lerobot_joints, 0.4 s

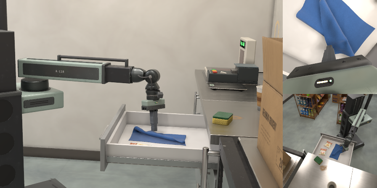R joints 54 105 -5 -85 39, 416 -535 22, -1 -12 -99, -100 5 1, 0. Torso joints 504. Camera -856 -1952 593, 63 75 -21, 77 -64 3
{"j1.pos": 53.7, "j2.pos": 105.2, "j3.pos": -4.8, "j4.pos": -84.8, "j5.pos": 39.1, "grip.pos": 0, "t1.pos": 504.3}

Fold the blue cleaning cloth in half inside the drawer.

{"j1.pos": 54.6, "j2.pos": 107.6, "j3.pos": -2.7, "j4.pos": -86.9, "j5.pos": 39.4, "grip.pos": 28, "t1.pos": 505.5}
